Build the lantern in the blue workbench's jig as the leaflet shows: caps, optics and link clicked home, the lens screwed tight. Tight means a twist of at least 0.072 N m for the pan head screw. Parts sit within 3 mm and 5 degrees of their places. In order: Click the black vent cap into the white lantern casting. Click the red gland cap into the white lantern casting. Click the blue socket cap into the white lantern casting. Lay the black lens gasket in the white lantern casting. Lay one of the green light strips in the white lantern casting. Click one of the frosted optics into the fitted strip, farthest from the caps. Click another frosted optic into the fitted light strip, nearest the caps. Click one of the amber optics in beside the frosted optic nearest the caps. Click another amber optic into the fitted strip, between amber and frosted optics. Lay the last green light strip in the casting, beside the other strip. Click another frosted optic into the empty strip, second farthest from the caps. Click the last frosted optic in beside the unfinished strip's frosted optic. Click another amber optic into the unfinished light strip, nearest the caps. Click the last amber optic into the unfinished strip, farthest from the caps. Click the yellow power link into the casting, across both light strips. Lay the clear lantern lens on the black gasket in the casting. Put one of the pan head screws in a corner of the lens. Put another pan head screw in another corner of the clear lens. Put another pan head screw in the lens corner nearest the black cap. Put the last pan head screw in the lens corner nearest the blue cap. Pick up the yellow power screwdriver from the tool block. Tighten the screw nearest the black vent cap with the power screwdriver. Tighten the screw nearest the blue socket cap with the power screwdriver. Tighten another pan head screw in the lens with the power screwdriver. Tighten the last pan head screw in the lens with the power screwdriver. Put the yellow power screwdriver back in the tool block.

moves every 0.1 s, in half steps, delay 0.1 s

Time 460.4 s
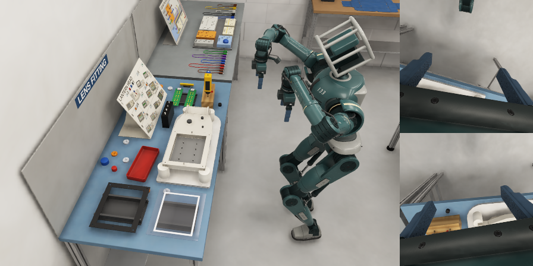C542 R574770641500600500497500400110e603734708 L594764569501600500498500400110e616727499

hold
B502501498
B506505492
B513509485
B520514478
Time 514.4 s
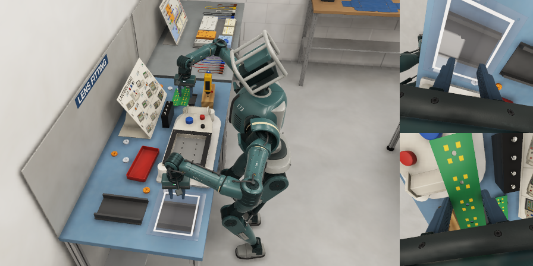C542 R475795643500600501401500515050e520751702 L471801475500600500400500502038e541756447

R494506396
R493508398
R495512398e440488428
R495516398498500501500e444490423
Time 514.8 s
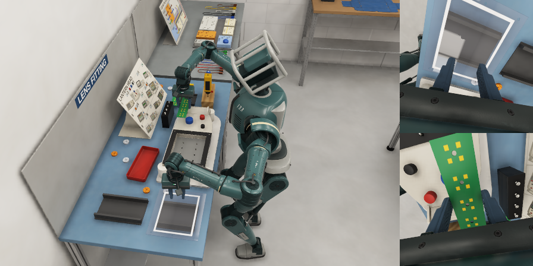C542 R474796619500600501401500515050e504748687 L471801475500600500400500502038e541756447

R493516398e449494419
R495518398e453498413
R495522398e459502411
R493526400e465506411
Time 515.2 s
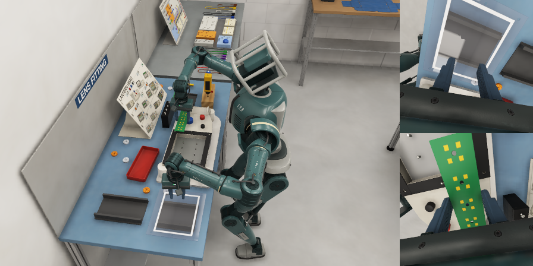C542 R473800596500600501401500515050e492746669 L471801475500600500400500502038e541756447

R494530402
R494534408
R495538421
R497540450
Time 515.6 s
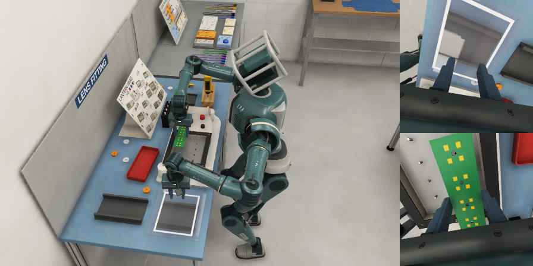C542 R471807575500600501401500515050e486748648 L471801475500600500400500502038e541756447

R499538479
R498524494
hold
hold
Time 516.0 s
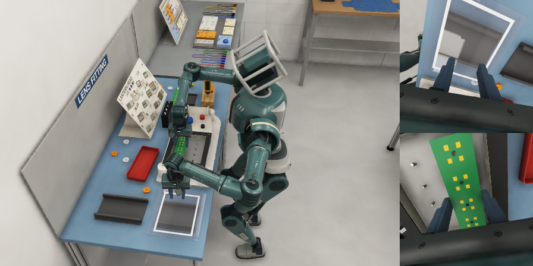C542 R471815567500600500401500515050e484752641 L471801475500600500400500502038e541756447

hold
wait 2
R499498503
hold
hold
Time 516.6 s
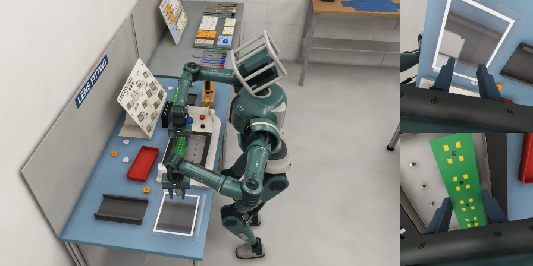C542 R471815568500600500401500515050e484752641 L471801475500600500400500502038e541756447

R500500500
hold
R500502500
R500510500
R503520501
R503522501
R500518500499498498500
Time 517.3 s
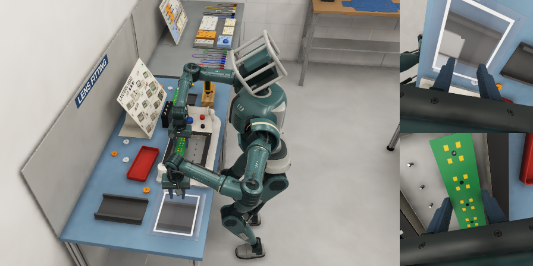C542 R471817568500600500401500515050e484754641 L471801475500600500400500502038e541756447

R500510500
R500504500502500499500
R500502500
R500506500
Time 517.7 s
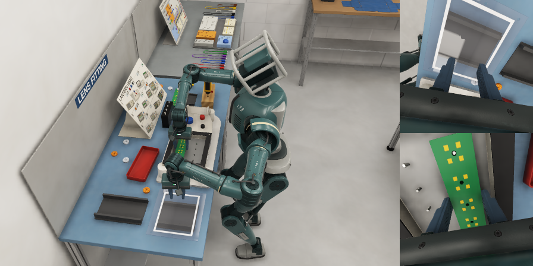C542 R471820568501600500401500515050e484755641 L471801475500600500400500502038e541756447

R500508500
R500508500
hold
hold
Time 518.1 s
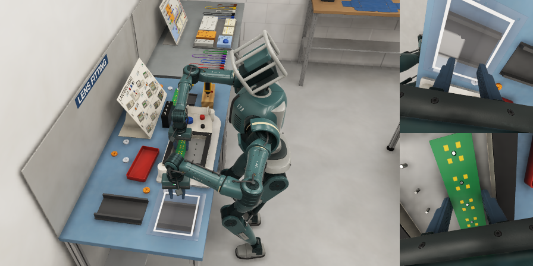C542 R471821568501600501401500515050e484756641 L471801475500600500400500502038e541756447

R500500500
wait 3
R500506500
R500512500
hold
